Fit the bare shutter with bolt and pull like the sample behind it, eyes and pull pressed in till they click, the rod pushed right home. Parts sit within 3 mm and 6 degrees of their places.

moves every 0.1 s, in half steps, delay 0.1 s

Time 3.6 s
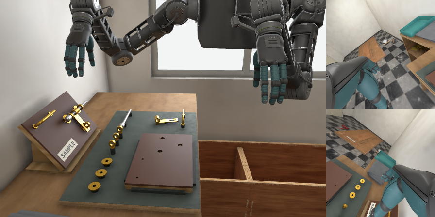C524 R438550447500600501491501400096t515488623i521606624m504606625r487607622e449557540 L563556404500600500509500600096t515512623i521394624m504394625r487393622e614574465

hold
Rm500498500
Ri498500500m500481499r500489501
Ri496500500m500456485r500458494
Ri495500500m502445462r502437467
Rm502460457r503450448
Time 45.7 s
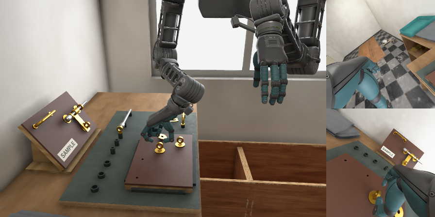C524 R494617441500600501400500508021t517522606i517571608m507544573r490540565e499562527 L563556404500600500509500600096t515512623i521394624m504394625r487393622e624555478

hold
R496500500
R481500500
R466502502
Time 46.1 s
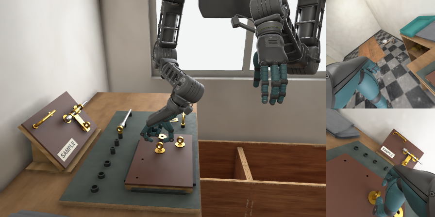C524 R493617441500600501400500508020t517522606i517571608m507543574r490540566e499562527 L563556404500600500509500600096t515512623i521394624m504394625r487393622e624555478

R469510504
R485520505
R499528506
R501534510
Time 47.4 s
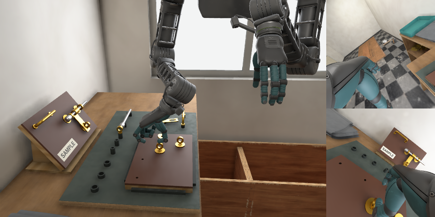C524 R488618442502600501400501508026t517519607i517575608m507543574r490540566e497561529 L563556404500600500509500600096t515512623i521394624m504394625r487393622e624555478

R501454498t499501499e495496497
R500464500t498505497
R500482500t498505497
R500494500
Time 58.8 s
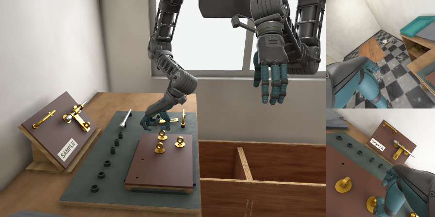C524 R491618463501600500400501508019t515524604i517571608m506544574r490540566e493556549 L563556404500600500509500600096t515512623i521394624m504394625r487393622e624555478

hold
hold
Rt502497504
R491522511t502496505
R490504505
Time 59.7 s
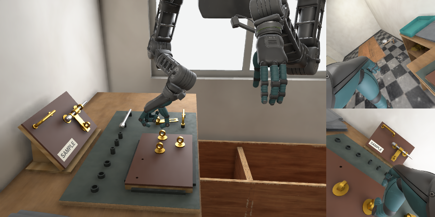C524 R490613464501600501400500508023t518520610i517571608m506544574r490540566e493556549 L563556404500600500509500600096t515512623i521394624m504394625r487393622e624555478

R500490566500484500500t499502497e466458563
R501512594502478501500e458438587
R500524610502474501500e454420598
R499530619500472500500e449406593
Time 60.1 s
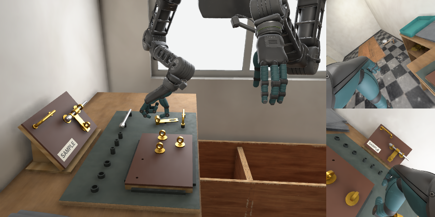C524 R490611479500600502400500495021t517522607i517571608m506544574r490540566e487548561 L563556404500600500509500600096t515512623i521394624m504394625r487393622e624555478

R498534614500476500500e456408576
R500538596500484500500e470430552
R501540571500492500500
R503534549
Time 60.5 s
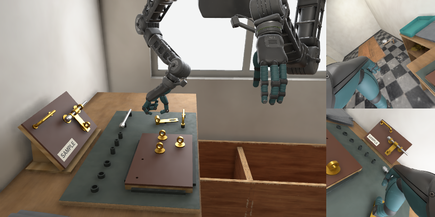C524 R490618500500600501402500481021t517522607i517571608m506544574r490540566e478531577 L563556404500600500509500600096t515512623i521394624m504394625r487393622e624555478

R500524531500498500500
R499514513
R500504504500500500500
R500500500
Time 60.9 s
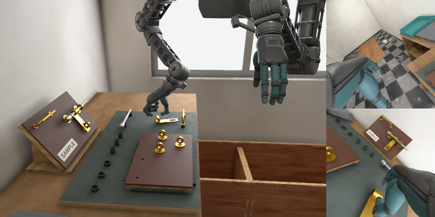C524 R490622506500600501402500479021t517522607i517571608m506544574r490540566e478528580 L563556404500600500509500600096t515512623i521394624m504394625r487393622e624555478

hold
R498504499500502500500t500504499i500495500
R499518502500506500500
R499528502500508500500t500504500i501495500
R501530503500506500500i501495500
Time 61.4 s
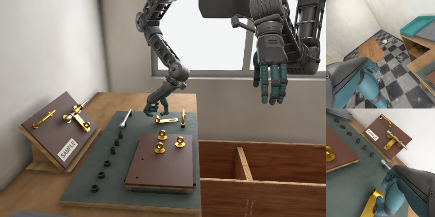C524 R490623506500600501402500481016t517525606i517568608m506544574r490540566e479528580 L563556404500600500509500600096t515512623i521394624m504394625r487393622e624555478

R500522500t500502500i500495500
R499512502t500502500i500495500
Ri500495500
Rt500502499i500497499
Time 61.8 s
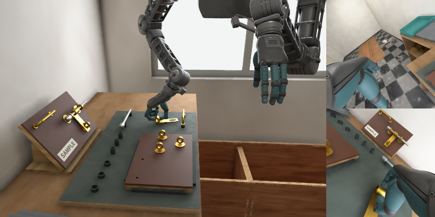C524 R490628506500600501401500484011t517528606i518563608m506544574r490540566e481531579 L563556404500600500509500600096t515512623i521394624m504394625r487393622e624555478

Rt501507497i502494496m500500497r500500498
R500502500t501511495i502490494r500500497
Rm500500497r500500497
Rt501512495i502488494m500500497r500500497
R500494500i502487494m500500497r500500497
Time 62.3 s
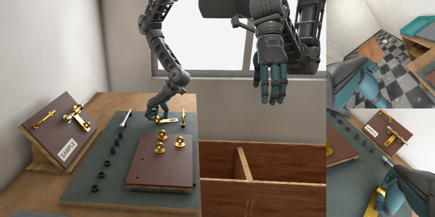C524 R490628506500600501401500484008t518530606i518562607m506544571r490540563e481531579 L563556404500600500509500600096t515512623i521394624m504394625r487393622e624555478

R500470500m500500497e488486504
R500446496m500500497r500501497e481478507
R500428481500502500500e485482505
R504430460500504500500m500500497r500501497e498504496
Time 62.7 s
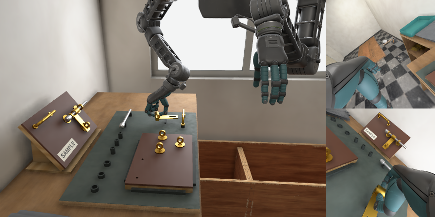C524 R490621506500600501401500484008t518530607i518562608m507544567r490541559e479528580 L563556404500600500509500600096t515512623i521394624m504394625r487393622e624555478

R509440428498508499500e513538475
R510456400498512499500e529572450
R511476380497516498500t500511494m500501498r500501499e540592424
R513494372497516498500e547598405
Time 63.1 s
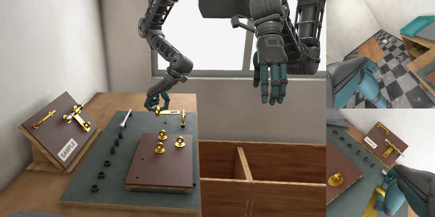C524 R491611493500600501401500489008t518530607i518562608m507544564r490541557e481535575 L563556404500600500509500600096t515512623i521394624m504394625r487393622e624555478

R515504373495518497500e549590394
R513504379495516497500
R511504394497514498500
R509502414497512498500
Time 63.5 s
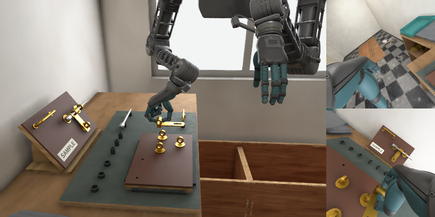C524 R494611465502600497400502502009t518530607i518562608m507545563r490542556e491553555 L563556404500600500509500600096t515512623i521394624m504394625r487393622e624555478

R507502439497508498500
R503500462498506499500
R500500481
hold
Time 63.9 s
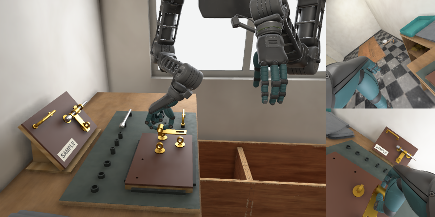C524 R495611453502600496400503508009t518530607i518562608m507545563r490542556e497559542 L563556404500600500509500600096t515512623i521394624m504394625r487393622e624555478

hold
R501500503
hold
R500502500498498499500
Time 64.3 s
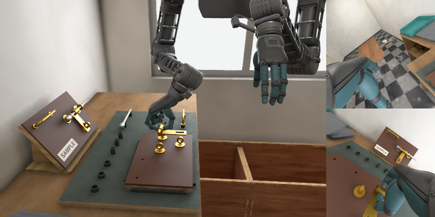C524 R495611453502600496400503508009t518530607i518562608m507545563r490542556e497559541 L563556404500600500509500600096t515512623i521394624m504394625r487393622e624555478

R500510500497496501500
R500516500496494502500e488496504
R502518501498496503500
R500514500
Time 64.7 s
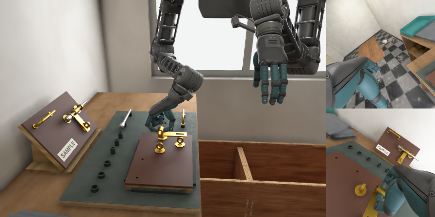C524 R496614453501600494400502505009t518530607i518562608m507545563r490542556e496559542 L563556404500600500509500600096t515512623i521394624m504394625r487393622e624555478

R500512500
R498514499
R498518499
R500522500
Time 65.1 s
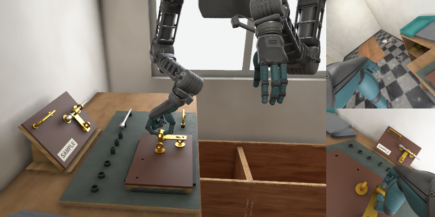C524 R495617453501600494400501505009t518530607i518562608m507545563r490542556e496559542 L563556404500600500509500600096t515512623i521394624m504394625r487393622e624555478

R500526500
R500524500
R500514500
hold
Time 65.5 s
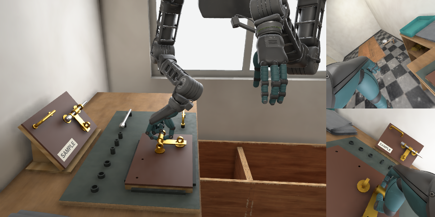C524 R495622453501600494400501505009t518530607i518562608m507545563r490542556e497559541 L563556404500600500509500600096t515512623i521394624m504394625r487393622e624555478

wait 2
Lt509495502i500496498m500499500
Lt540471500i501488494m500489498r500496499
Lt558440485i504472483m500473493r498485494
Lt546417465i505465474m500466486r497477489
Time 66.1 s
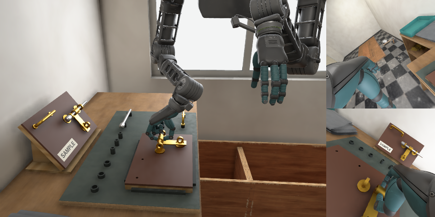C524 R495622453501600494400501505009t518530607i518562608m507545563r490542556e497559541 L563556404500600500509500600096t530504625i521392623m504391625r487392621e624555478

Lt505414453i505472476m500473485r496474484
Lt482441465i502487487m501485489
Lt483474484i501495494m501491492
Lt489494499i498503503m500498498
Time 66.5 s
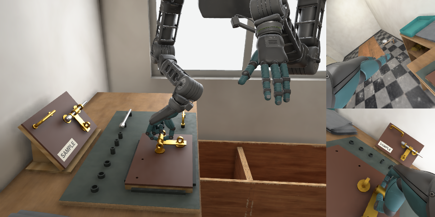C524 R495622453501600494400501505009t518530607i518562608m507545563r490542556e497559541 L563556404500600500509500600033t569405578i526360601m504354609r483363606e624555478

Lt496508507i493526519m499529516r500513509
Rt499511494r500501500 Lt491522512i490558526m499576513r503556516
Lt482536510i493573517m502596475r506590489
Lt471543499i498556504m503569455r506577456
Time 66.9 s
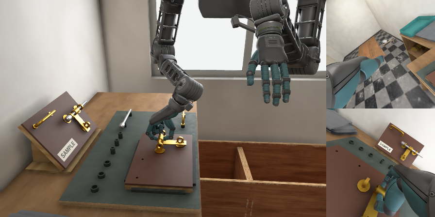C524 R495622453501600494400501505009t518530607i518562608m507545563r490542556e497559541 L563556404500600500509500600014t557403581i521378616m504370619r483371611e624555478

Lt474534494m503527462r507539452
Lt481522493i501510498
Lt492507496i500502499m500502493
Rt499510495 Lt498503498i500502499m500500495r500500495
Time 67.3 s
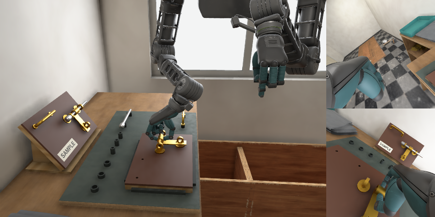C524 R495622453501600494400501505009t518530607i518562608m507545563r490543556e497559541 L563556404500600500509500600000t525452582i517446626m506456579r490460572e624555478

Rt499504498i501494497 Lt498502500i500504499r500499496
R500500500500498500500t500499500i500501500 Lt498502500i500502500r500499497
Rt500497500i500503500 L495512516495508504500i500501500e529506506
Rt500495501i500504500 L485528540489520507500e568514511
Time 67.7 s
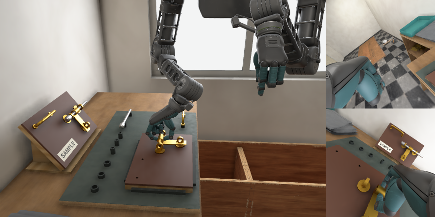C524 R495622453501600494400501505009t517530607i518563608m507545563r490543556e497559541 L563556404500600500509500600000t521455581i517452625m506456574r490460567e624555478

Rt499494500i499506500m500499504r500499503 L476554570479534511500e614516521
Rt499497499i499504499m500498507r500498506 L467570592473546516500e630516545
R500480500t500500499m500498507r500497507 L462582608470554522500e626512570
R500452504m500500506r500498506 L457584615469556523500e611504580
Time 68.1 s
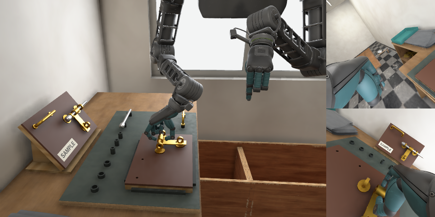C524 R495622453501600494400501505017t517524607i517568608m507544565r490542558e497559541 L559563413494599490525512596000t521456581i517452625m506456574r490460567e643558483

R486442519500502500500m500501505 L454584613467556522500
R470452540r500500502 L452584609469556521500
R448478569504502500500e461468563 L443586604471552520500
R431498589r500500501e452454581 L432586595474548519500
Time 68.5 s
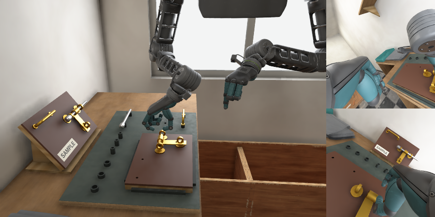C524 R493612456501600494400501505017t517525607i517569607m507544574r490540565e494557546 L548581438470592474559539571000t521456581i517452625m506456574r490460567e662558497

R415510603503502502500e452440593 L414582579479538515500
R411514610504502500500e457428596 L401576561484528511500
R409516613504502500500e461420591 L397564542490518508500
R409516613504502500500e466416585 L405552524495510504500
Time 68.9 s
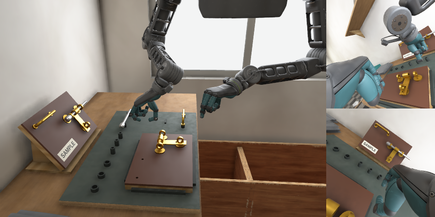C524 R477613477501600497400501507017t517525607i517569607m507544574r490540566e485546564 L531598454453583471570555546000t521456581i517452625m506456574r490460567e656561505

R417516608503502502500e475418571 L426536513
R423514598503502502500e483424558 L446524507
R440530578504502500500e490450536 L470514503
R456552555e497482512
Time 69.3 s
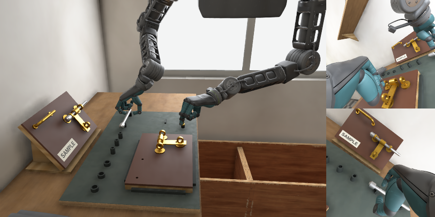C524 R460616499500600500400500508017t517525607i517569607m507544574r490540566e479529579 L515606458450582471571557541000t521456581i517452625m506456574r490460567e640563510

R478562529e504508498
R493554512e506518490
R499534502
hold
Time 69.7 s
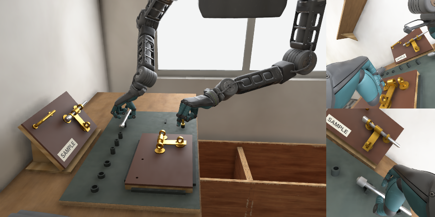C524 R454627507501600501400500508017t517525607i517569607m507544574r490540566e479528580 L514607458450582471571557541000t521456581i517452625m506456574r490460567e638563510

hold
hold
R502500501t500505500i500495501
hold
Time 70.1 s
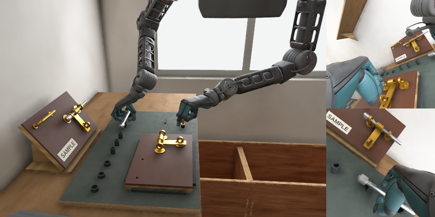C524 R454629507500600501400500508017t517525607i517569607m507544574r490540566e480529579 L514607458450582471571557541000t521456581i517452625m506456574r490460567e638563510

Ri501495500
Ri501494500
R500498500i501494500
Rt500502500i500495500
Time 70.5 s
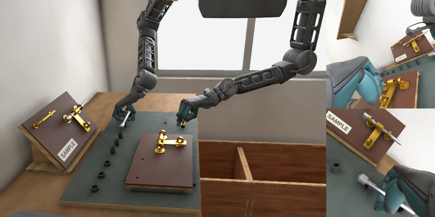C524 R454629507500600501400500508008t517530607i518561608m507544574r490540566e480529580 L514607458450582471571557541000t521456581i517452625m506456574r490460567e638563510

Rt500503500i500494500
Rt501504500i501494500
Rt500504500i500499500
Rt501504498i501495497
Rt502513493i503487491m500500497r500501498
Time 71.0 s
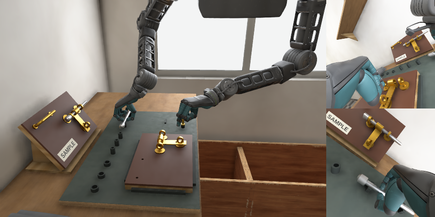C524 R454628507500600501400500508003t517533607i519556609m507544574r490540566e480529580 L514607458450582471571557541000t521456581i517452625m506456574r490460567e638563510

Rt503520487i505480485r500500497
Rt503522485i505479483m500500497r500500497
R500496500t503523485i505478483m500500497r500500497
R500474500t503522486m500500497r500500497
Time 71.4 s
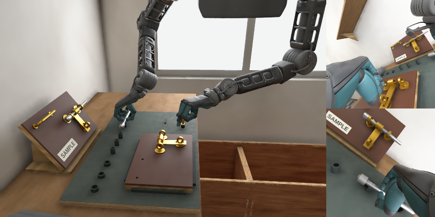C524 R454629507500600501400500508000t518535606i519555608m507544571r490540564e480529580 L514607458450582471571557541000t521456581i517452625m506456574r490460567e638563510

R500450496m500500497r500500497
R503438476m500500497r500501497e486484503
R510444450e483506485
R517464419m500500497r500501497e486540458
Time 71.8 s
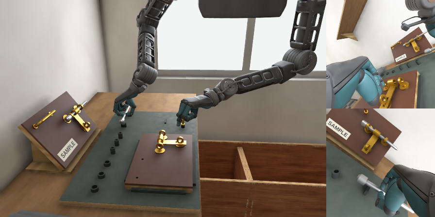C524 R454622506500600501400500509000t518536606i519555608m507544568r490540560e479526581 L514607458450582471571557541000t521456581i517452625m506456574r490460567e638563510

R524488397e492568434
R527500380e496582411
R528502371m500501498r500501499e502582398 L499502497
R527502369e509576390 L493510493500502500500
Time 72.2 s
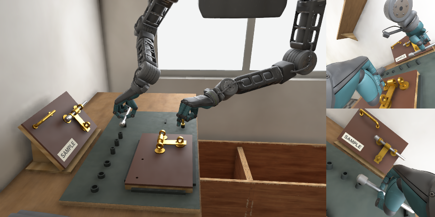C524 R459617486500600501400500509000t518536606i519555608m507544564r490542557e477538569 L514607458450582471571557542000t521456581i517452625m506456574r490460567e638563510

R527502369e515568385 L484518488
R528502367e520560381 L477522484
R528502367e522550377 L477524484
R529502370e526538375 L479524485498500499500
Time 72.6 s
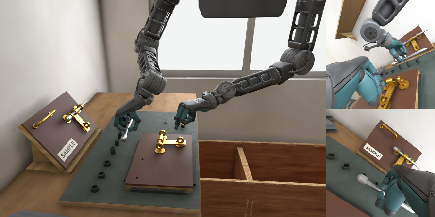C524 R464618459500600502400500509000t518536606i519555608m507545563r490543556e479552545 L511610456450582472571557541000t521456581i517452625m506456574r490460567e634563509

R529500370e530526375 L480524483
R530500368e534516373 L480526487
R531502369e537508372 L481526486
R545506377e544500379 L487522490
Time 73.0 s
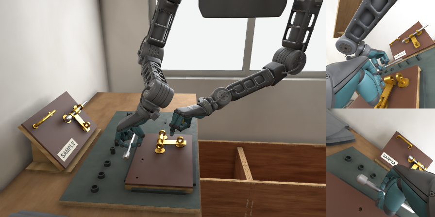C524 R470618432500600502400500508000t518536606i519555608m507545563r490543556e485558519 L507615453450582471571558540000t521456581i517452625m506456574r490460567e626562510

R561508394e552492393 L493518493
R574512426e553492422 L499518497
R576514457e548496449 L502518501
R563514482 L502518504
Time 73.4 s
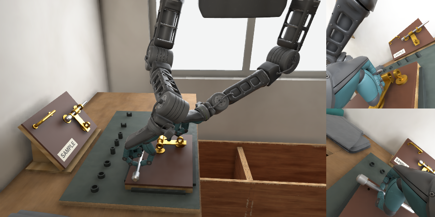C524 R482620411500600502400500508000t518536606i519555608m507545563r490543556e495557497 L505619451451582471571557540000t521456581i517452625m506456574r490460567e621562511

R544508494 L505520503
R522504499 L505520503
Li500502499
hold
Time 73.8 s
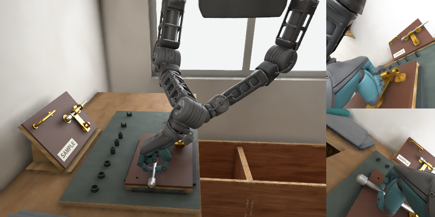C524 R491622408500600501400500508000t518536606i519555608m507545563r490543556e501557494 L505620451449581471570559540000t521456581i517450625m506456574r490460567e620561513

hold
Li501504499
R500498500 Li501505499
R499498502500502500500
R499498506500504500500 Li501505498
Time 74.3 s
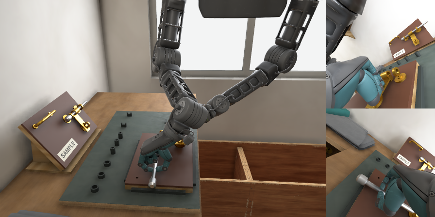C524 R491623408500600501400500508000t518536606i519555608m507545563r490543556e501557494 L505620451449581470570559540000t521456581i517449625m506456574r490460567e620561513

R500500512498504499500 Li501505498
R502500513
R502498513500502500500 L505518503i500503499
R500498512 Li500503499
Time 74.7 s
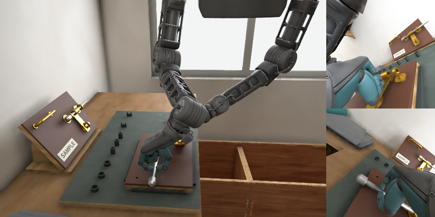C524 R492623410501600500401501510000t518536606i519555608m507545563r490543556e501558496 L505620451449581470570559540000t521456581i517450625m506456574r490460567e620561513

R501498514
R501498514 Li501504499
R502498513t502521487i505477482r500501500 Li501505498
R500500512 Li501506498
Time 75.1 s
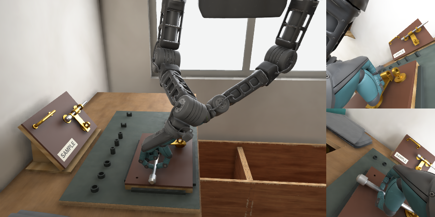C524 R492622412500600501401500511000t518536606i519555608m507545563r490543556e501559498 L505620451449581471570559540000t521456581i517449625m506456574r490460567e620561513

R500500512 Li501508497
R501500514 Li501506498
Li501507497
hold
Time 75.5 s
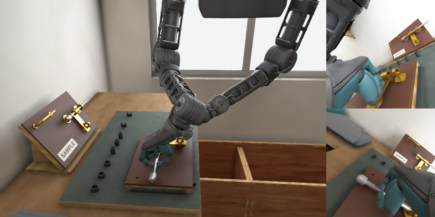C524 R492622414500600500401500511000t517536606i519555608m507545563r490544556e501559500 L505620451449581470570559540000t521456581i517450625m506456574r490460567e620561513

Li502510496
hold
R500500507 Li502511496
R502500520 Li501508497
R502502534 Li501510496
